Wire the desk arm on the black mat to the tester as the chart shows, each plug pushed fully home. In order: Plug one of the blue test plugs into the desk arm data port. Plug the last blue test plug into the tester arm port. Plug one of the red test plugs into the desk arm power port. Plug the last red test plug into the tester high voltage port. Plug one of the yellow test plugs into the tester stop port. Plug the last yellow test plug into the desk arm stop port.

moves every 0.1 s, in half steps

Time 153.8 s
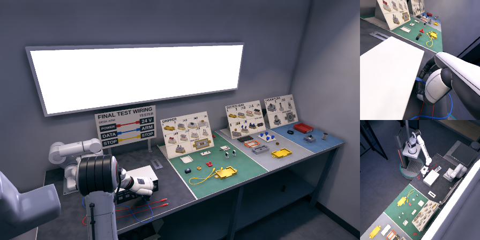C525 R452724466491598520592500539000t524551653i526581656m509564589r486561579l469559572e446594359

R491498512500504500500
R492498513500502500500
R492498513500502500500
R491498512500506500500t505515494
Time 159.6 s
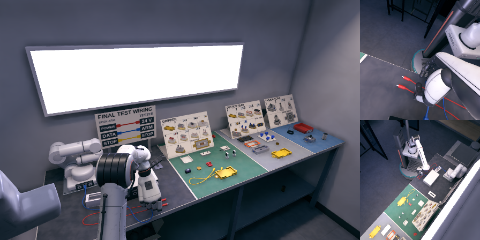C525 R474721451507595529532525409008t525545654i525588657m509562605r486557594l470555585e454600372

R545518516501494502500
R538530517
R527538510502498499500
R514538505502498499500
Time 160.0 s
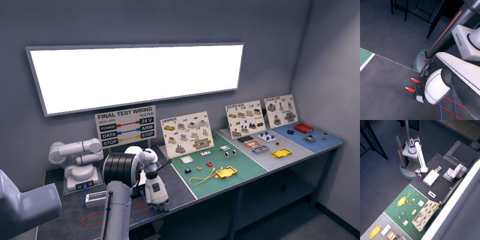C525 R482728455505596529534526410008t525545654i525588657m509562605r486557594l470555585e457604376

R504530499
R500516497
R499508498
Rt500506500i500497501
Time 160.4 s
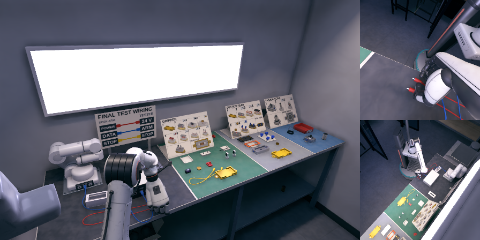C525 R483731455506595529534526410007t525545654i526586655m509561605r486557594l470555585e458605378

hold
Ri500497501
Rt500503500i500497501
Ri500497501
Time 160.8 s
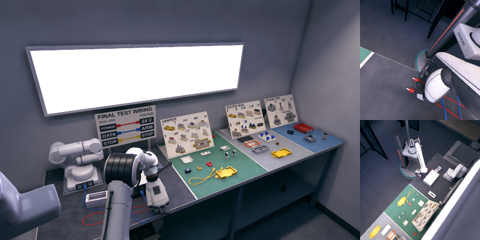C525 R483731455506595529534526410000t525552655i526584655m509561605r486557594l470555585e458605378

Rt500503500i500497501
Rt500503500i500496501
Rt500504500
Ri500496501
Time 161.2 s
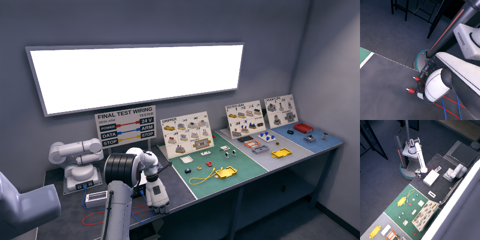C525 R483731454506596529534525410000t525555655i526582656m509561605r486557594l470555585e458605378

Rt499499500i500495500
Rt500502498i500497498
Rt501508496i501492496m500500497r500501497l501501497
R496504505t501506497i501494497m500500495r500500496l501501496
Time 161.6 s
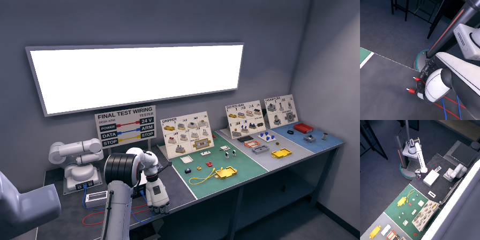C525 R483731454506596529534525410000t524555654i526582656m509562604r486557593l470556584e458605378

R498496504t501506497r500500496
R497486502t501506497i501492497m500500496r500500496l500500497
R498474501t501508496m500500496r500501496l500501497
R499466498i502491496m500500496l500501497
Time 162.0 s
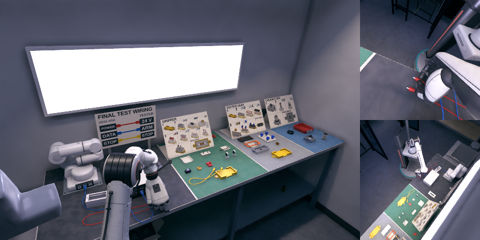C525 R483727455505595530535526410000t524555655i526582657m509562597r486558587l470557578e457604377

R500462497t501508496i501492496m500500496r500501496l501501497
R500468497m500500496r500501496l500501497
R499478498m500500496r499501496l500501497
R499490498m500501496r499501497l500501497
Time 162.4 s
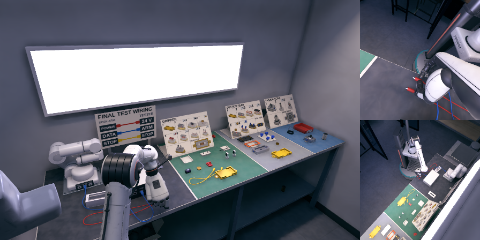C525 R483722455505595530535526410000t524555655i526582657m509562592r486559582l469558575e457602374

Rr499501497
Rm500502498r500502498l500501498
hold
Rm500501499r500502499
R503486500
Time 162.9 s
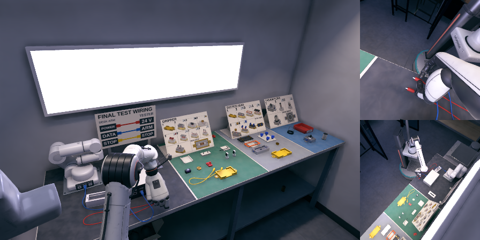C525 R483722455505595530534526410000t524555655i526582657m509564589r486560580l469560572e457602374

R507466502
R514442505
R519422506
R523410510
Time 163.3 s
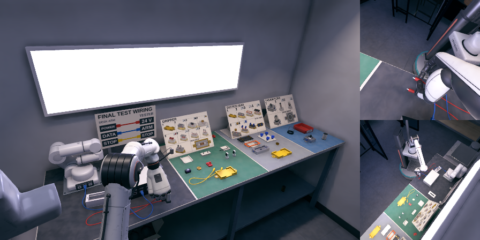C525 R485710456505595530535526410000t524555655i526582657m509564589r486561579l469560572e458600371

R527404512t501510495i502490495
R532406516t501512494i502489494
R538408517t502513493i503487493
R538418517t503515492i503485492
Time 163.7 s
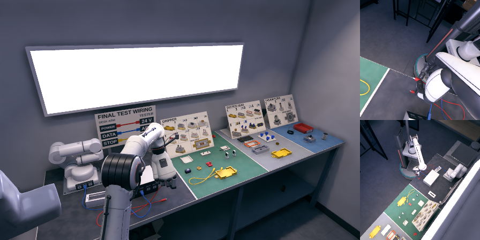C525 R491692460505595530535526410000t524555655i526582657m509564589r486561579l469560572e460599369

R536428518t503517491i503484491
R524440515498496497500
R505446506496490495500
R472444499494480495500
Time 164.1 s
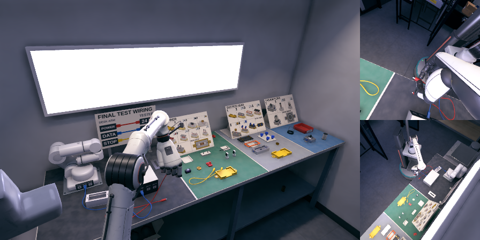C525 R497675463505596528538524411000t524555655i526581657m509564589r486561579l469560572e461600370

R436438498488468491500
R404446499486462488500
R384470499485458486500
R375488496486458485500
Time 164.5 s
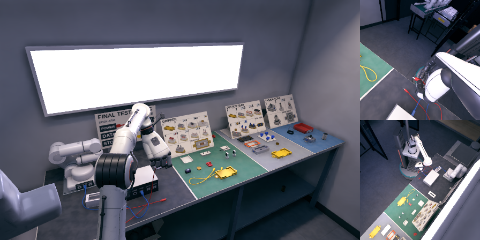C525 R479665462505598520563513423000t524555655i526581657m509564589r486561579l469560572e453598368

R371502494488460487500
R371512494489460486500
R374522495492462486500
R375528493492462486500
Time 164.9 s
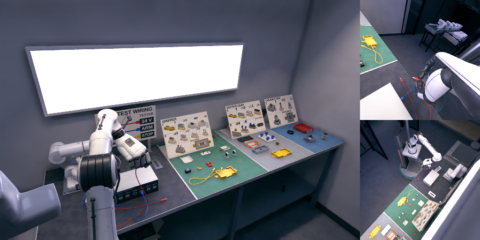C525 R451667461512598515584498445000t524555655i526581657m509564589r486561579l469560572e442598366

R378532494493464488500
R378536494493464488500
R384540495496464488500
R384544495499466488500
